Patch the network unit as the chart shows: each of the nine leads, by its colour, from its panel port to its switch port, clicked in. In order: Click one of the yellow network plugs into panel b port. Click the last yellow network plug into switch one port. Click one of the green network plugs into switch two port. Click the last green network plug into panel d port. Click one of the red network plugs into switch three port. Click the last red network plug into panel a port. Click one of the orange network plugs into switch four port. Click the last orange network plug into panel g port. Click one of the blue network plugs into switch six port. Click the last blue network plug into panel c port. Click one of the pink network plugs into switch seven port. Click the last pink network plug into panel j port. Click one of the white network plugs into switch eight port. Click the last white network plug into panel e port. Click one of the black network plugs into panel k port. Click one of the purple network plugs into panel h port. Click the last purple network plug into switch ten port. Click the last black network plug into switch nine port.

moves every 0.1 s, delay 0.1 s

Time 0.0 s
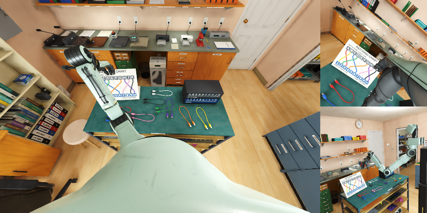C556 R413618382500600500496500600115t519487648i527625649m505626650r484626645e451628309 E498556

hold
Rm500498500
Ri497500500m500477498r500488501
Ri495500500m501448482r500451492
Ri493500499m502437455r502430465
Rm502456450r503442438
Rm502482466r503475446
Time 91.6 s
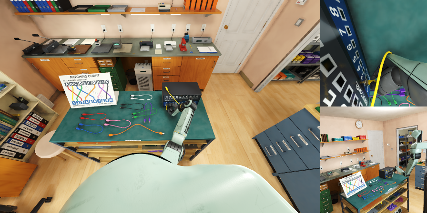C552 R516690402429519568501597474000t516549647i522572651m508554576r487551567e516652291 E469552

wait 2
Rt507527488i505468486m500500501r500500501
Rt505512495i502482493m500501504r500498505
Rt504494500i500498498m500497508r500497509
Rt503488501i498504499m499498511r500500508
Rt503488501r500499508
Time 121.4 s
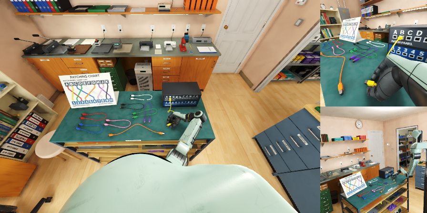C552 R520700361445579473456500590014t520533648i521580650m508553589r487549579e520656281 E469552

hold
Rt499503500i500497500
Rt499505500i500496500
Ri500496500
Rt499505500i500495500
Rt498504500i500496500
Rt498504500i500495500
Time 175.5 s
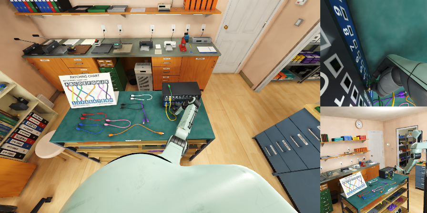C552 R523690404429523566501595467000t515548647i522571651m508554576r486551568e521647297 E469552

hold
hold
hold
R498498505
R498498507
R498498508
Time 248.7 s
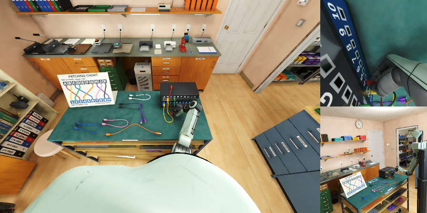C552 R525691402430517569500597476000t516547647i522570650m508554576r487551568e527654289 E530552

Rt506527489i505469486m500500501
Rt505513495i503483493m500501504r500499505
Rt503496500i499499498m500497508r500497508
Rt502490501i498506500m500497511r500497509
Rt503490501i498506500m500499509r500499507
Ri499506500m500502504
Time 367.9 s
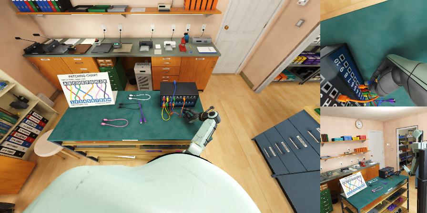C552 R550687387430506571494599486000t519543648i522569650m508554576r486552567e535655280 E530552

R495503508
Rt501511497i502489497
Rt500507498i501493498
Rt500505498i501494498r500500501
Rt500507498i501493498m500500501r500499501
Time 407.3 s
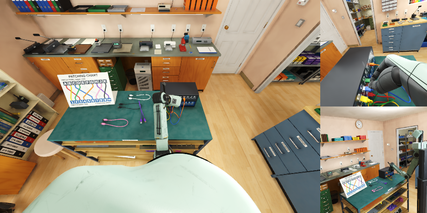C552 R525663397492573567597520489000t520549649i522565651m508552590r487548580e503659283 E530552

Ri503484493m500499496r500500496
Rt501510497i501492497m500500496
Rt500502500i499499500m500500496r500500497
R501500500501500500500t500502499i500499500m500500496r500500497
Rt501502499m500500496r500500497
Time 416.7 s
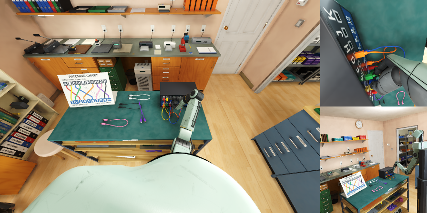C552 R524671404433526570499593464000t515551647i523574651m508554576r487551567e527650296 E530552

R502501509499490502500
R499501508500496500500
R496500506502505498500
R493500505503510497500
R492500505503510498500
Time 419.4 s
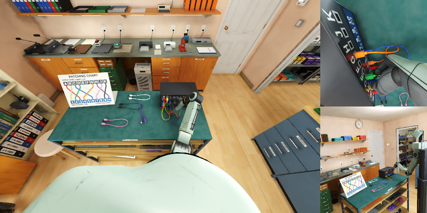C552 R524671405435521573499596471000t515552646i523574651m508554576r487551567e526652294 E530552

R498500508
hold
hold
hold
R497500508500500500500
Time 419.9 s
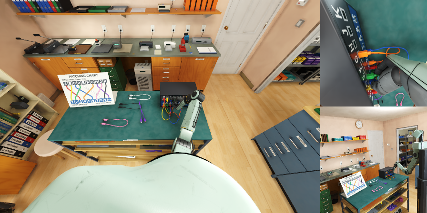C552 R525671405431521569499595470000t515552646i523574651m508554576r487551567e528650296 E530552

R497499508499500500500
R496499508499502499500
R495499507500504499500
R496500507499501500500
R498501508498496501500
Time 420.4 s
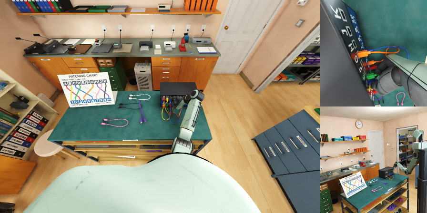C552 R524671405433523571499595468000t514552646i523574651m508554576r487551567e527650296 E530552

R501500508497491501500
R502499508497490501500
R499499507499498500500
R496499505501508499500
R493500504503512498500
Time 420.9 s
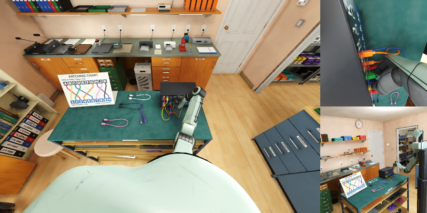C552 R525671405426526563501593463000t514552646i523574651m508554576r487551567e530646301 E530552

R492502504503510497500
R495501506501501499500
R499500507499493502500
R500500507
R499500507501498500500
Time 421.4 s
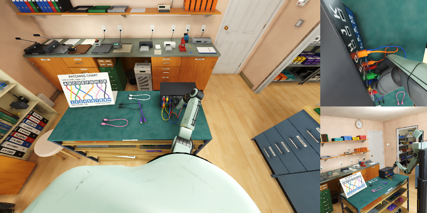C552 R524671405432526568499593464000t514552646i523574651m508554576r487551567e528648299 E530552

hold
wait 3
R497500507
R497500508
hold
hold
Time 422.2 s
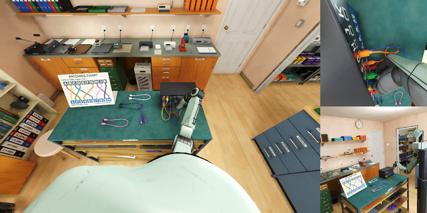C552 R525671406431526567500593464000t514552646i523574651m508554576r487551567e529648299 E530552

hold
R498501505504500500500
R499501502507500500500
R500502499508500500500
R500502497508500500500
R500500498
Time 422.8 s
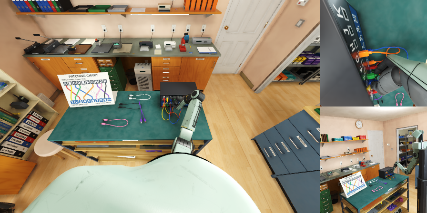C552 R525671404431521569500595470000t515551647i523574651m508554575r487551567e528650295 E530552

R500499499502500500500
hold
hold
R501500499
hold
hold
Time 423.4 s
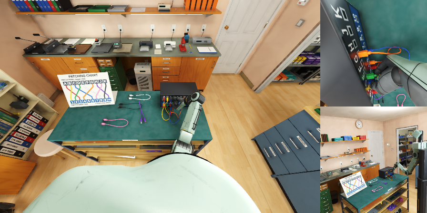C552 R525671404431518570500597475000t516551647i523574651m508554575r487551567e528652292 E530552

hold
Rt507525489i504468486m500500501r500500501
Rt505510496i501481493m500499506r500498505
Rt504493500i499497498m500498509r500497509
Rt504487502i499502500m500499508r500500508
Rt504487502i499503500m499500506r500499507
Rt502489501i499502500m499500505
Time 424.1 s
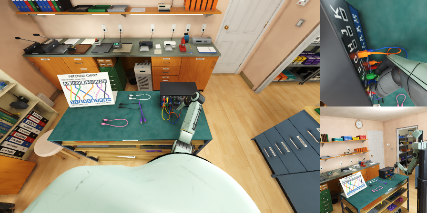C552 R525671404431518570500597475000t518544647i521574650m509551583r487549576e528652292 E530552

Rt502491501i500501500m499501506
Rt502493501m500501507
Ri500499500m500502506
Rt503494502m500502505
R502499500
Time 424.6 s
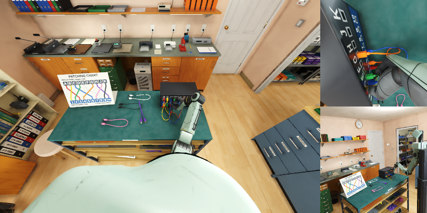C552 R525671403431518570500597475008t519537648i521577650m508552591r487548579e528652292 E530552

R505498496m500501501
R510497491t503495501
R514496486t501499500
R516495484t499504499m500500498
R516495484t498505499m500499497
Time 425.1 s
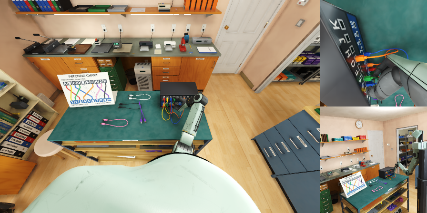C552 R529670399431518570500597475014t521531650i521576650m508553593r487548579e529653290 E530552

R515497485
R512497488i500498499m500499498
R507498493
Ri500501500
hold
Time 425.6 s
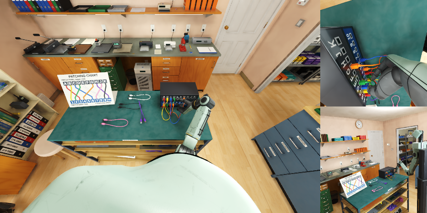C552 R536668393431518570500597475008t520536649i521575650m508552590r487548579e531654287 E530552

hold
R500500500
R498496500501499499500
R493490500503498498500
R486483499504496497500
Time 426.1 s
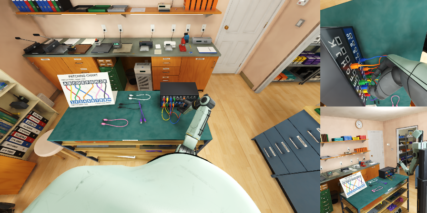C552 R536667392431518570500597475009t520536649i521576650m508552590r487548579e531654287 E530552

R480478498506494496500
R474476498508492494500
R467477496509490492500
R463482495510489491500
R461489495511489492500
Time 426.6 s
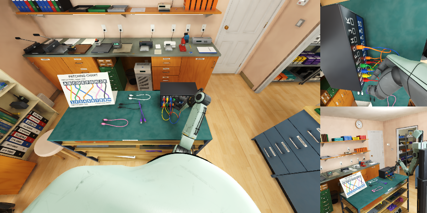C552 R523656391424517563513598489009t520536649i521576650m508552590r487548579e526655286 E530552

R460495495511489492500
R460501494511489491500
R459505493511488491500
R459507493511488491500
R459509493511489491500
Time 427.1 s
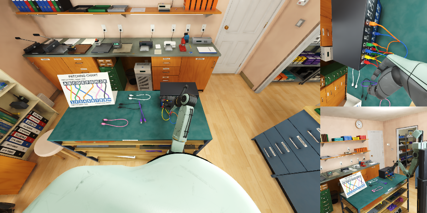C552 R500654387415520549530594514009t520536649i521576650m508552590r487548579e517659281 E530552

R459511492510489492500
R458512491510489491500
R459513491511490491500
R459513491511490491500
R459513490511489491500
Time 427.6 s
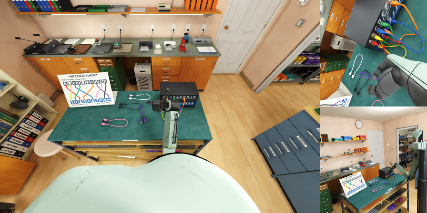C552 R477660382410527535540582540009t520536649i521576650m508552590r487548579e508663271 E530552

R459513490511489491500
R460513490510489491500
R460512490510489491500
R459512490511490491500
R459512490511490491500
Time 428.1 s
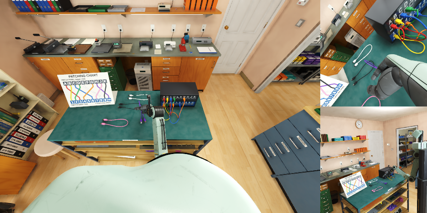C552 R454668376410538522543564564009t520536649i521576650m508552590r487548579e503665263 E530552

R459512489510489491500
R460512490510489492500
R459512490511489492500
R459512489511489491500
R460512488511490491500
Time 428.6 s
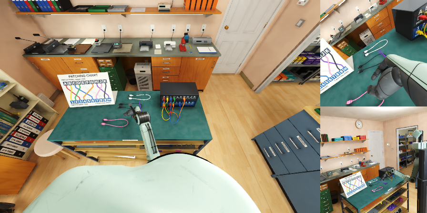C552 R431675370414550512536542583009t520536649i521576650m508552590r487548579e500666259 E530552

R460512488511490491500
R460512488511489492500
R461511489511489492500
R462511489510490492500
R465510489509491492500
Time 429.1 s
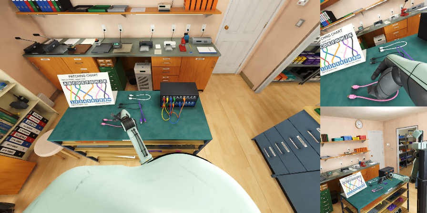C552 R409683363422562507523517596009t520536649i521576650m508552590r487548579e495665259 E530552

R470509490508492493500
R477507493507493495500
R483505494505495497500
R490503496503497498500
R496501499
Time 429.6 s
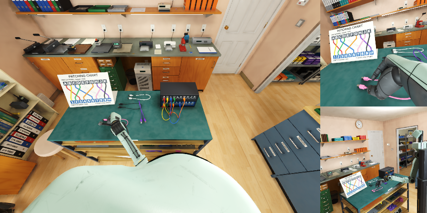C552 R394688358429570506509501600009t520536649i521576650m508552590r487548579e491665260 E530552

hold
hold
hold
R495504502t500498500i500502500
R489508504499501501500
R484512505
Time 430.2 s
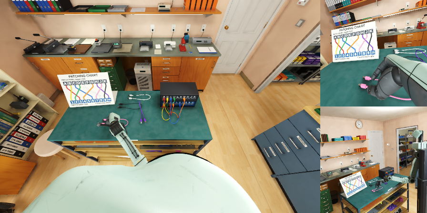C552 R392689359430571506508500600009t520536649i521576650m508552590r487548579e489664261 E530552

R481515506500501500500
R481517506500502500500
R484518505
R489516502
R494513501
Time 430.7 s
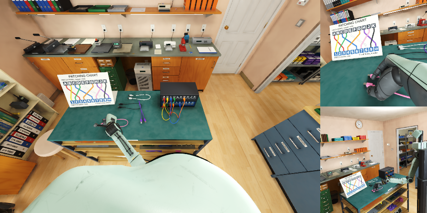C552 R382697362429570507511501599011t519534649i521577650m508552590r487548579e483662266 E530552

R497507500
hold
hold
hold
Rt499503500i500497500
Rt499505500i500496500
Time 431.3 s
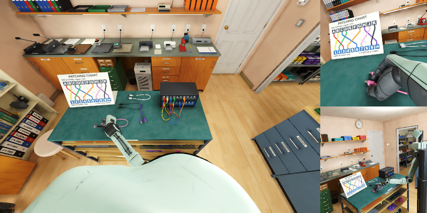C552 R380700362429570507511501599011t521535649i521577650m508552590r487548579e482662267 E530552

Ri500495500
Rt498505500i500495500
Rt498505500i500495500
Rt498505500i500495500
Rt498506500i500495500
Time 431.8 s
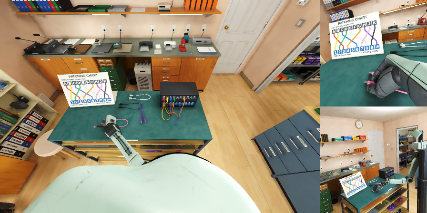C552 R380700362429570507511501599001t521541649i521570650m508552590r487548579e482662267 E530552

Rt499504499i501497499
Rt499508497i501492497m500500497r500501498
Rt499513495i502488495m500499496r500500496
Rt499513495m500500496
Rt499514496i502488496m500500496r500500497
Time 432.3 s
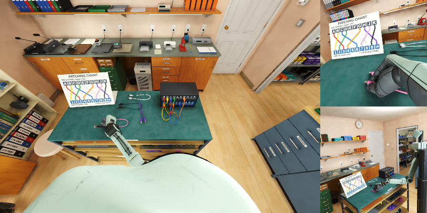C552 R380701362429570507511501599000t521542649i522568650m508552587r487549577e482662267 E530552

Rm500500496r500500497
Ri502487496m500500496r500500497
Rm500500496r500501497
R500494501m500500496r500501497
R500481501
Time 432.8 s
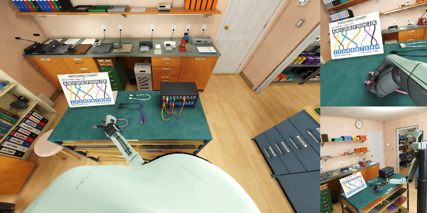C552 R381700362429570507511501599000t521543649i522568650m508552580r487549572e482662267 E530552

R500468503t500509497i501491497m500500497r500501497
R500459507498501499500t501506498i501494498m500501498
R499454512496502499500t501507498i501493498r500501498
R498451515495502499500t501509497i501491497m500501499r500501499
R499450516495502499500t501511497i502490497
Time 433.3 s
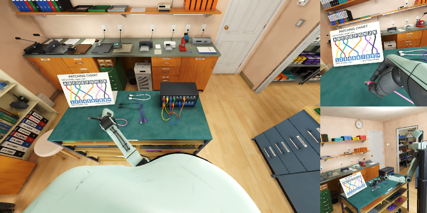C552 R380680366430571506513504599000t520542649i522569650m508553577r487551568e479660270 E530552

R500449515495502499500t501512496i502489496
R500449514495502499500t501513496i502487496
R500448513496501500500t502513496
R501449513496501500500m500500499
R502450513495501500500i502487495
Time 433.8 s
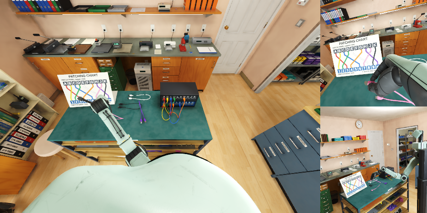C552 R380652373431572503517513598000t520543649i522569651m508554576r487551568e470652283 E530552

R502448512496501501500
R503449512497501502500
R503449512496501502500t502511497i502489497
R504449512496502502500t501510497i501491497
R505450512497502502500t502511497i502489496
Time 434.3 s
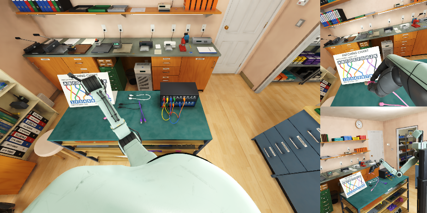C552 R382623380428570499519521596000t521543649i522569650m508554576r487551568e461639298 E530552

R505450512498502502500t501512496i502487495
R506449512498502503500t501509497i501491497r500501499
R507450512497502503500t501506498i501494498m500500501r499500500
R507450512497502503500t501508498i501493498r500500501
R508450512498502504500t501506498i501494498m500500502
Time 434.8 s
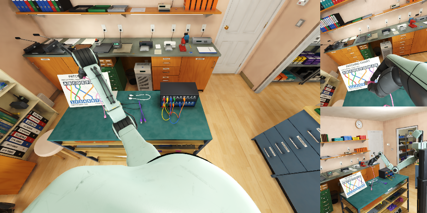C552 R385596387425566499522527594000t521542649i522569650m508554576r486552567e456622312 E530552

R510450512499502504500t501508498i501493498
R511450512499503504500t501507498
R512451512498503505500i501494498r500499501
R513452511498503505500i501493498
R515451511498503505500t501508498i501492497
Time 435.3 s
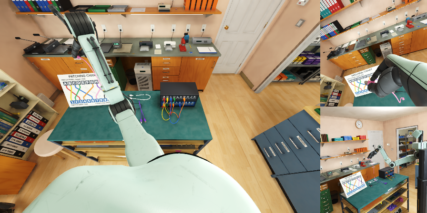C552 R390568393420559500524532592000t521542649i522569650m508554578r487551569e455602324 E530552

R517452511499504505500t501507499i501493498m500500499r500501499
R519453511499504506500t501508498i501492498
R522455511498504507500t502510497i502491497
R526457511498503508500t501508498m500500499
R530459511498503508500t501509498i501490497r500500499
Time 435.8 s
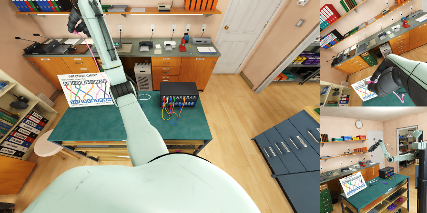C552 R400542400414550504526538589000t521543649i522569650m508554577r487552568e460583333 E530552

R535464511498504509500t501508498i500492498
R540471512497504510500t501506498i500494498
R545480513496504511500m500500501r500500501
R549489513496503511500m500500502r500499502
R551498514497503511500
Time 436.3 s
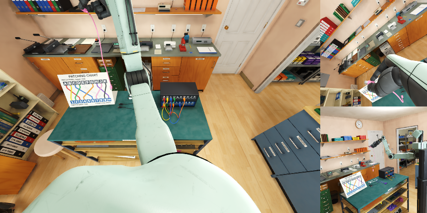C552 R422525407406534509525548584000t521542649i522569650m508554577r487552568e476573341 E530552

R551506514496503511500t501507498i501492498
R550510513496503511500i501493498
R550510514496503510500t502506498
R550509515495503510500
R549508516495504510500i501494498m500500501
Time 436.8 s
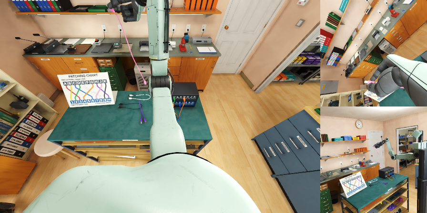C552 R450528415402515513519559579000t521542649i522569650m508554578r487551569e499582344 E530552

R549505518495504510500
R548503519495504509500
R547503520495505509500
R547503521495505510500
R547504522495505510500t501507499i501493498
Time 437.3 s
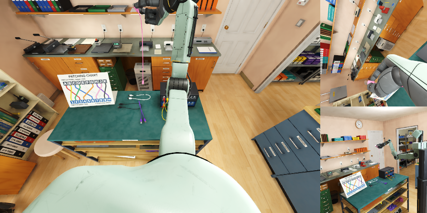C552 R476529426402498520513569571000t522542648i522569650m508554579r487551569e519584343 E530552

R547506522496505510500
R546508521496505510500t500508498i501492498m500500499
R546511520496504511500t501509497i502490497m500500498r500501499
R546512519496504511500t501510497i502488496
R546514518496505511500t501511497i502487496m500500498r500501499
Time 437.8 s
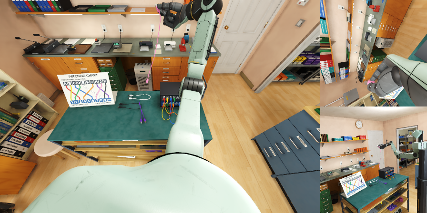C552 R502533438406481528504577564000t521543649i522569650m508554577r487551569e534583340 E530552

R545514518496505512500t502513496i502486495r500500499
R544514518496505512500
R540512516496505510500
R534510514496505509500i502487496
R527507511497505508500
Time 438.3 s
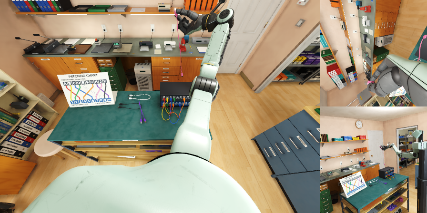C552 R527540448415464538492581558000t522542649i522568650m508554576r487551568e545579336 E530552

R520504508497504506500t499514496
R512503505t499512496i502488496
R504500502t499508498i501492498
Rt500507498i501493498m500500501
Rm500500502r500500501
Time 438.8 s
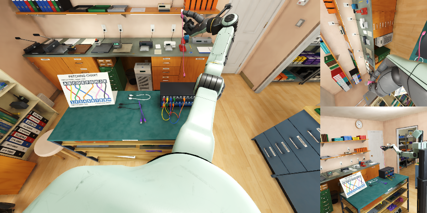C552 R535541451419459542488582556000t519543649i521569651m508554576r487551568e548575335 E530552

Rr500499502
R500500500
hold
hold
hold
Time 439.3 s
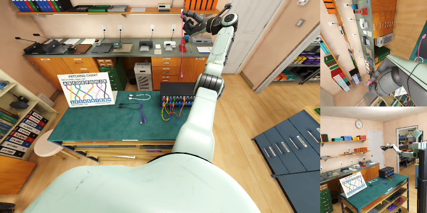C552 R535541452419460543489582556000t519543649i521569651m508554578r487550570e548575335 E530552

hold
hold
hold
hold
hold
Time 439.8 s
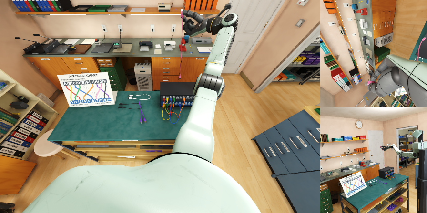C552 R535541452419460543489582556000t519543649i521569651m508554578r487550570e548575335 E530552

hold
hold
hold
hold
hold
